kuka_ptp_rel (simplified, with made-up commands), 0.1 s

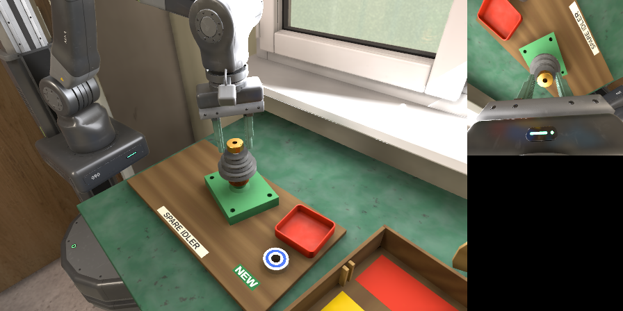R joints -12 41 61 0 78 -125, 647 60 148, 0 0 -100, -68 -74 0, 43. Torso joints 320. Camera 983 -280 482, -57 56 -60, 75 66 -9

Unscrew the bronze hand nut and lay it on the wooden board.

PTP_REL {A1 0.04, A2 0.03, A3 0.09, A4 0.03, A5 -0.14, A6 12.10}
